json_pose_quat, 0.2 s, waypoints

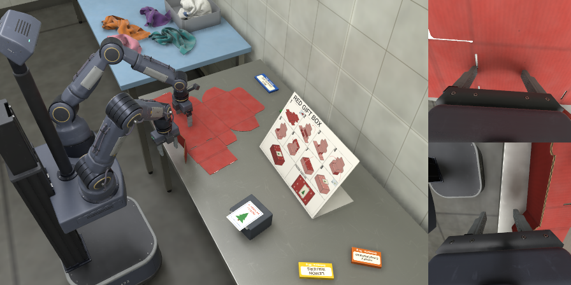R 385 -126 838, 3 0 -100, 100 7 3, 60. L 549 57 795, 0 0 -100, 6 -100 0, 100. Base. Camera -4 -1283 2127, 32 61 -72, 87 -50 -3
{"right": {"position": [0.385, -0.126, 0.838], "rotation": [0.011, 0.681, 0.732, 0.010], "gripper": 0.060}, "left": {"position": [0.549, 0.057, 0.795], "rotation": [0.000, -1.000, -0.031, -0.001], "gripper": 0.100}, "base": [0.000, 0.000, 0.000]}

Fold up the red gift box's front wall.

{"right": {"position": [0.385, -0.127, 0.837], "rotation": [0.016, 0.680, 0.733, 0.010]}, "left": {"position": [0.550, 0.058, 0.785], "rotation": [-0.001, -0.999, -0.032, -0.001]}}
